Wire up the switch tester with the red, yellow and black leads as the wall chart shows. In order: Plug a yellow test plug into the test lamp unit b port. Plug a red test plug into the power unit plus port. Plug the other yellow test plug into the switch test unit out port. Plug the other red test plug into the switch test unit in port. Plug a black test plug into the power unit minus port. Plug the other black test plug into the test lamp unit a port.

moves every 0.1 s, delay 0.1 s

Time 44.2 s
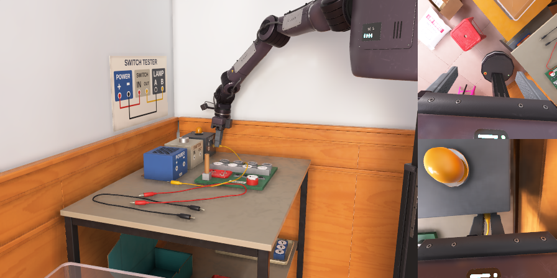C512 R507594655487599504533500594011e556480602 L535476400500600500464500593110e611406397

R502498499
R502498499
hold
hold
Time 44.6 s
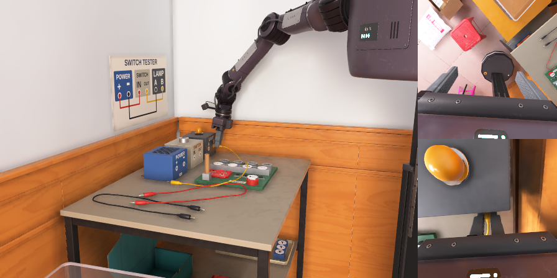C512 R507594655484599505533500594011e559477603 L534476400500600500464500593110e612406397

hold
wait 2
R502498499500500500513
hold
hold
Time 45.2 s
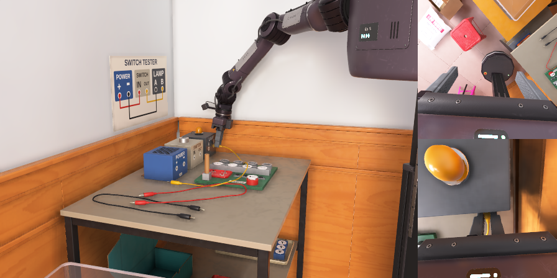C512 R507594655484599505533500594011e559477603 L535476400500600500464500593110e612406396

hold
R502496499500500501510
R503485498
R504472497
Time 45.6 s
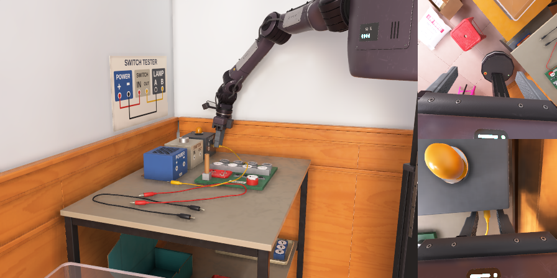C512 R508592655484599505533500594034e561474605 L534476400500600500464500593110e612406396

R502460493504499503500
R498455486507497505500
R491464472506495505500e532482507
R484480460504493503500e513489502
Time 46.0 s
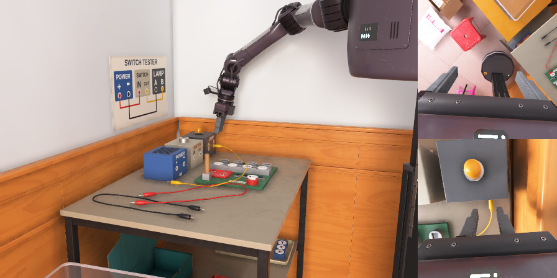C512 R506575648477597512530495595034e578465611 L535475400500600500464500593110e612406396

R479492453502492501500e501498500
R478498451500492501500
R478500451499492501500
R480500451500492500500
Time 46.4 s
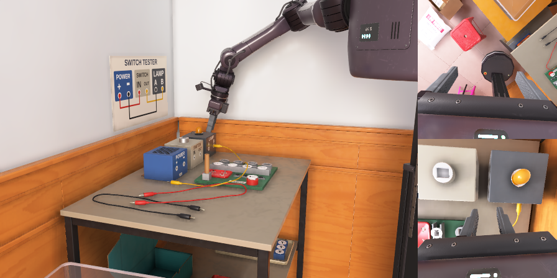C512 R498573630474596511519494598034e579465611 L534476400500600500464500593110e612406397

R481499451500493500500
R481498451499493500500
R480499451499492500500
R479499451500492501500
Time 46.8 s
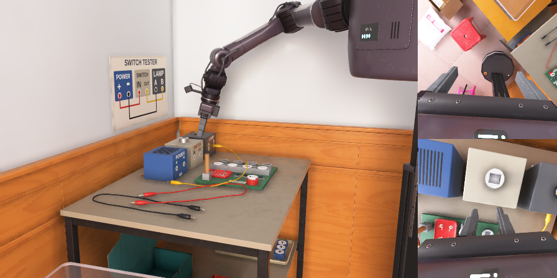C512 R488573605473596507506495600034e570467609 L535476400500600500464500593110e612406396

R479499451500492501500
R480499452499492500500
R481499452499492500500
R480499451500492500500
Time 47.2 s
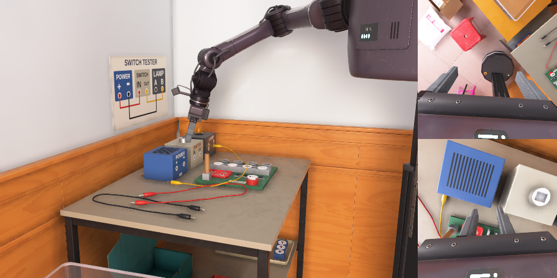C512 R478573584472596503493495600034e560471605 L534476400500600500464500593110e612406396

R481499451500492500500
R480498451499493501500
R480499452500493501500e470507479
R480499452500492500500e469505476
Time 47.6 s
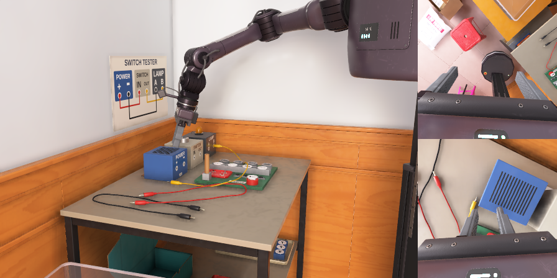C512 R469573562472596499482495598034e548475597 L535476400500600500464500593110e612406396

R480498452500492500500e469506473
R481501451500492500500e470508470
R482507453499492497500e468510463
R485517457499493494500
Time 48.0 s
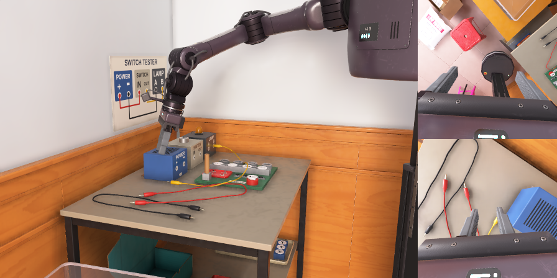C512 R460575540474597495469497595034e535478583 L535476400500600500464500593110e612406396

R489529466499494493500
R494537476500495493500
R497532486500498496500
R500522494500499499500
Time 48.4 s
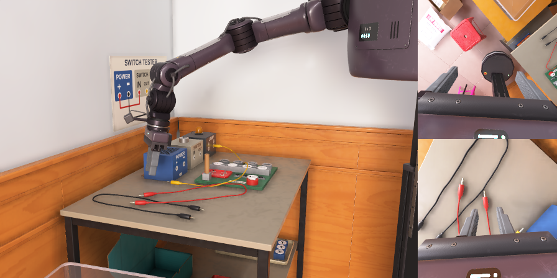C512 R456589528484599493463500593034e526486566 L534476400500600500464500593110e612406396

R501511499
hold
hold
hold
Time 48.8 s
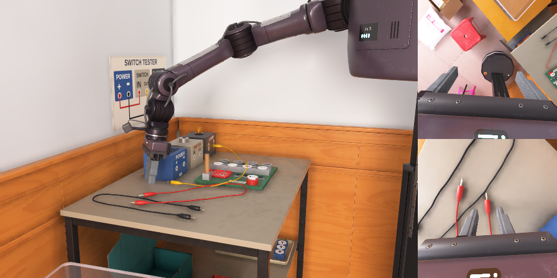C512 R456592528484599493462500593034e526488564 L535475400500600500464500593110e612406396

R501508499
R501516499500499500500
R502519500500498500500
R501517500
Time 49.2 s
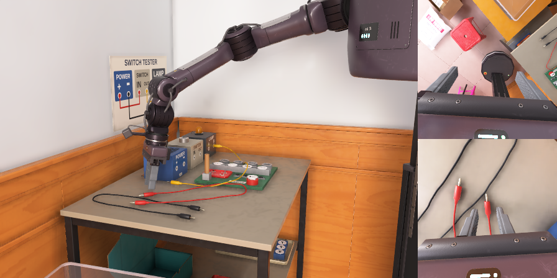C512 R456597528485599493461501592034e526490562 L535476400500600500464500593110e612406396

R501513500
R502507499
R502502500
hold
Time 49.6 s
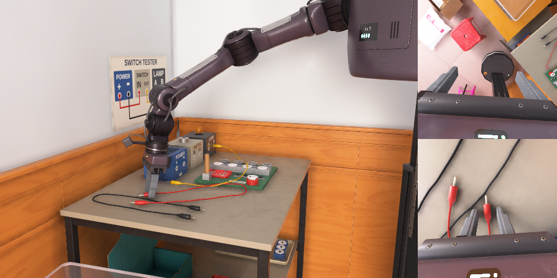C512 R456603528485599493461501592034e526494558 L535476400500600500464500593110e612406396

hold
R502499499500500501466
hold
hold
hold
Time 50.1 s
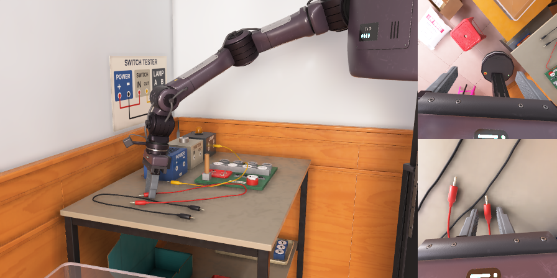C512 R456603528484598493461500592034e526494558 L535476400500600500464500593110e612406396

hold
hold
hold
hold
hold
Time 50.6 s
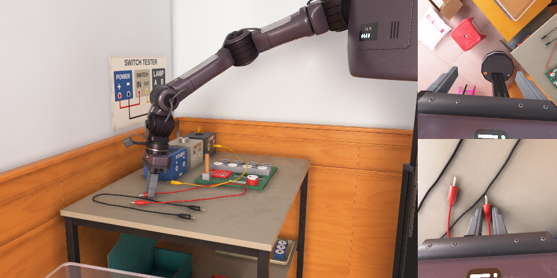C512 R456603528484598493461500592012e526494559 L535476400500600500464500593110e612406396

hold
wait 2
R502485500500502500500
R502472501500504500500e498484510
R504466504500510500500
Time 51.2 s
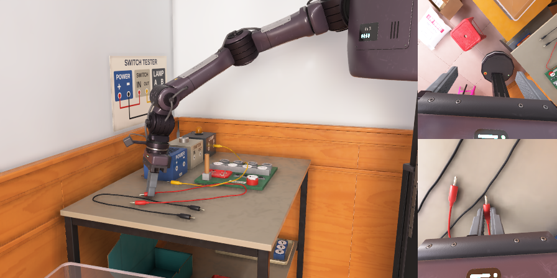C512 R456599528483598493463500593011e526490562 L534476400500600500464500593110e612406396

R509467507500516500500
R514471513500518500500
R518478518500518499500
R522486522500518500500
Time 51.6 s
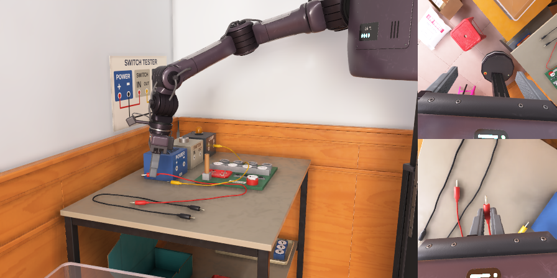C512 R459587532482598497482500598011e528485571 L535476400500600500464500593110e612406396

R524493524500518500500
R525497525500518500500
R525498525500518500500
R526499526500518500500
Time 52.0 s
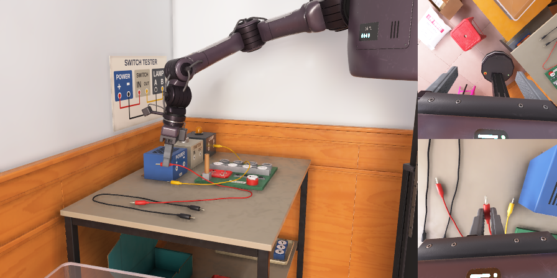C512 R470583544482598502514500599011e537483585 L535476400500600500464500593110e612406396

R528500527500517500500
R530502532500511500500
R529506536
R516514531
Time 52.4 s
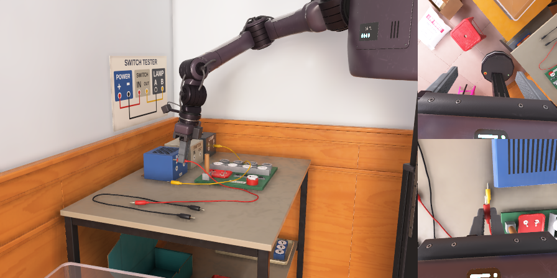C512 R482584558483598506534500594011e547479595 L535476400500600500464500593110e612406396

R501521521500500500500e498503498
R496520510
R496514502
R500507500
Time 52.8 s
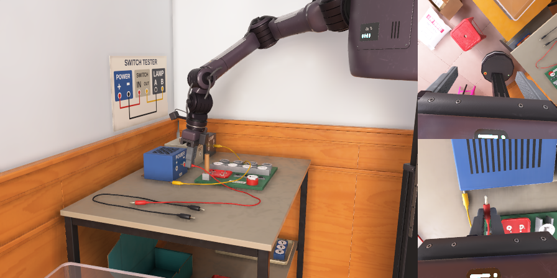C512 R483591566483598506534500594011e547480595 L535476400500600500464500593110e612406396

hold
hold
hold
hold
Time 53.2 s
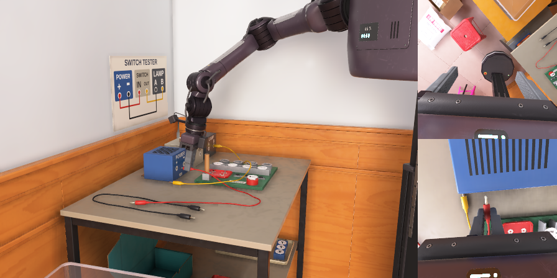C512 R483593566483598506534500594011e546481594 L535475400500600500464500593110e612406396

hold
R499501499
R498502500500500499500
R497500501
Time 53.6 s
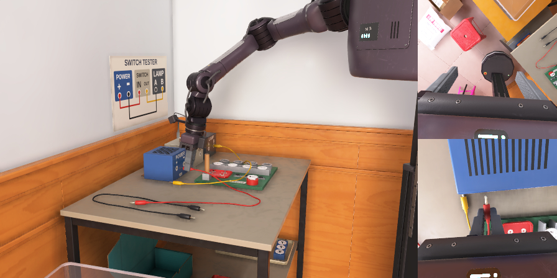C512 R482594566483598506534500594011e546482594 L534476400500600500464500593110e612406396

R496499501
R495499501
R494499502
R493498503
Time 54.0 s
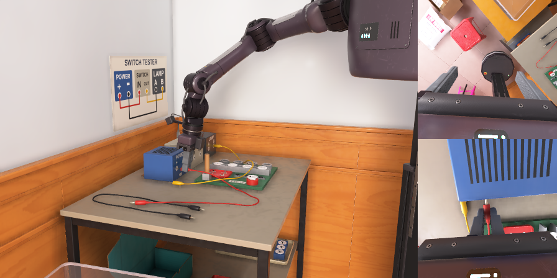C512 R480594567484599506533500594011e544483592 L535476400500600500464500593110e612406396

R489498504
R488499504
R488499505
R486499505
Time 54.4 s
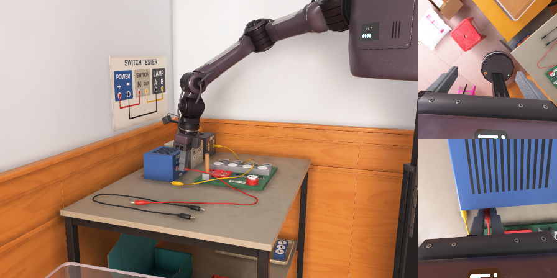C512 R478594568486599506533499594011e543483590 L535476400500600500464500593110e612406396

R485500506
hold
R490499504
R495499502
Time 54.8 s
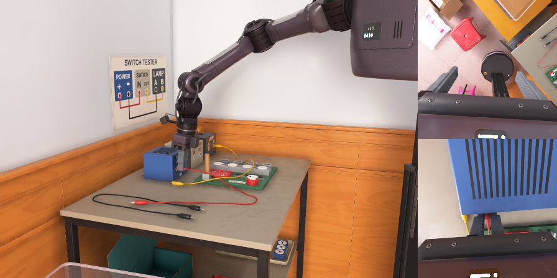C512 R476594568486599506533499594011e542484589 L535476399500600500464500593110e612406396

R500499500
R502499499
R503499499
R503499499500500501500
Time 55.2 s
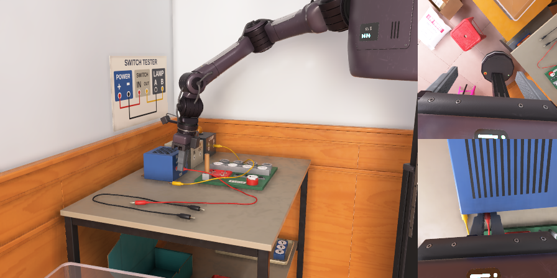C512 R476594568484599506534500594011e543483591 L534476400500600500464500593110e612406396

hold
hold
hold
R503499499500500500513
hold
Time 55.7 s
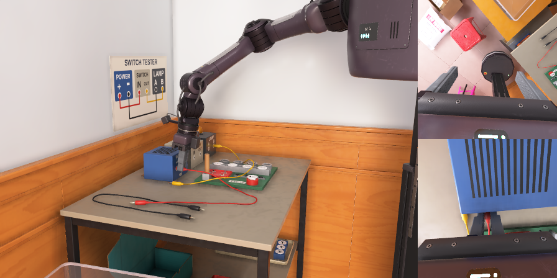C512 R476594568483598506534500594011e544483592 L534476400500600500464500593110e612406396

hold
hold
R501497499500500500510
R503489498
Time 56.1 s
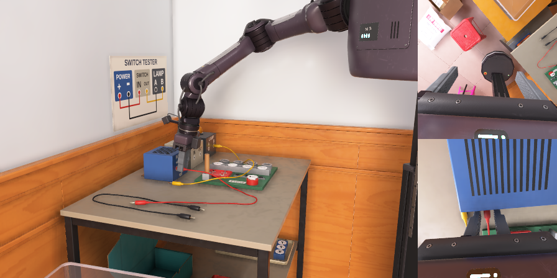C512 R477594568484598506534500594031e544483592 L535476400500600500464500593110e612406396

R506480496
R510479486501500502500
R510484476502501504500
R496495472502501505500
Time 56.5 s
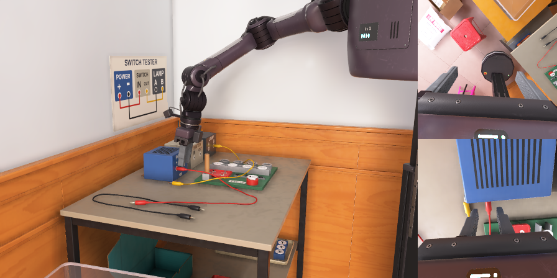C512 R479588565482598506534500594034e546480594 L534476400500600500464500593110e612406396

R483507474502501504500e480510480
R485514483501501502500e482510481
R492513491e490508488
R499508498500500501500e495504494
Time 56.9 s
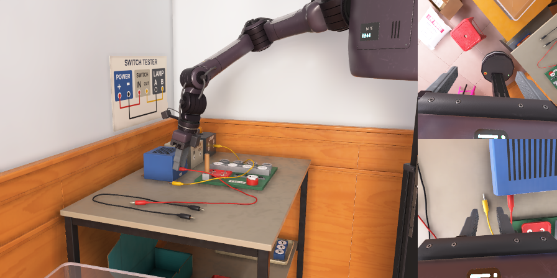C512 R475590554477597509535500594034e541483589 L535476400500600500464500593110e612406396

Re498503497
R503498500
hold
R501500499
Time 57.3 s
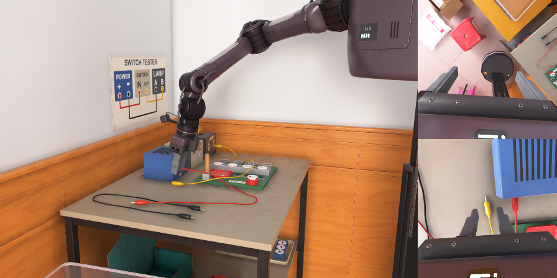C512 R474592554476597509535500594034e540484588 L535475400500600500464500593110e612406396

R501507499500497500500
R502515500500494501500
R502518500500495501500
R502518500500496500500
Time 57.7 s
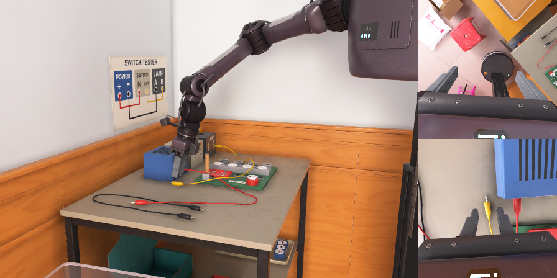C512 R475597554475597508530500595034e540486587 L534476400500600500464500593110e612406396

R501513499
R502508500
R501503499
hold
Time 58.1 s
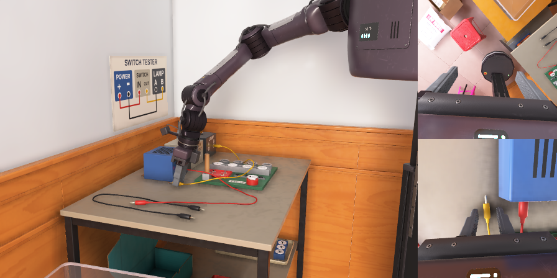C512 R475603554475597507528500596034e539489585 L535476400500600500464500593110e612406396

hold
R501498500501500501466
hold
R502499500500500500500
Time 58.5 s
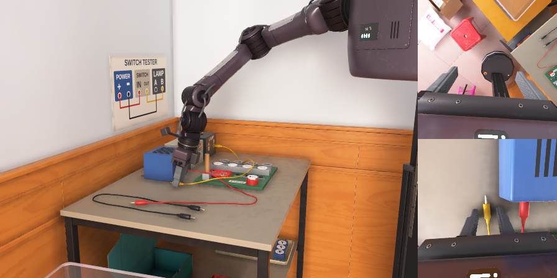C512 R475602554475596508527500596034e539489585 L535476400500600500464500593110e612406396

hold
hold
R501499499
hold
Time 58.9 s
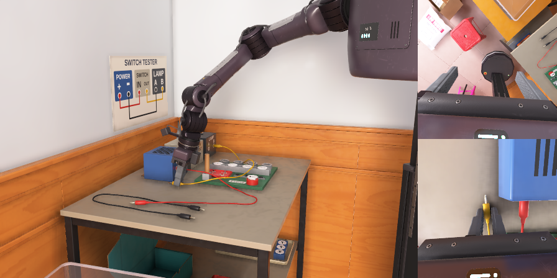C512 R475603554475597507528500596011e540489585 L535476400500600500464500593110e612406396

hold
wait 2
R501485499
R501469499
R501455500
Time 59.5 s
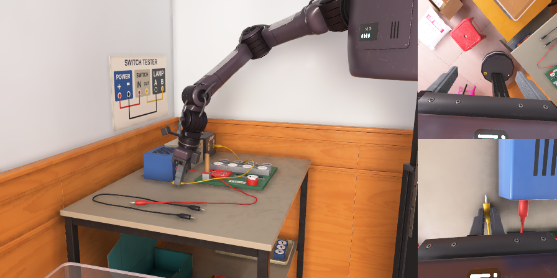C512 R475600554475597508527500596011e540488586 L534476400500600500464500593110e612406396

R502448500500501501500e507478513
R499444500502501508500
R497443501503500515500
R497443501503500518500
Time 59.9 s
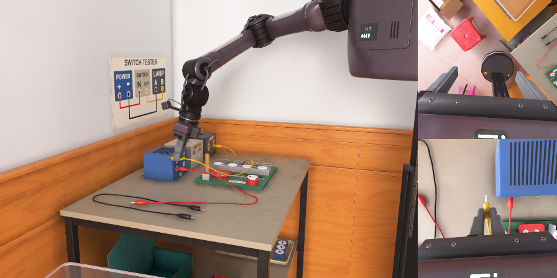C512 R474575554467594509528501596011e548476597 L535476400500600500464500593110e612406396

R497443501504501519500
R496442501504501519500
R495442501503501519500
R495443503503501517500
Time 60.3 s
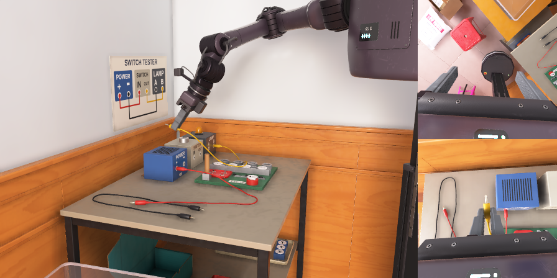C512 R472553555444582513528504596011e556472602 L535476400500600500464500593110e612406396

R495446507503501514500
R500462521504501507500
R507481536504502501500
R517492544505502499500e534493510
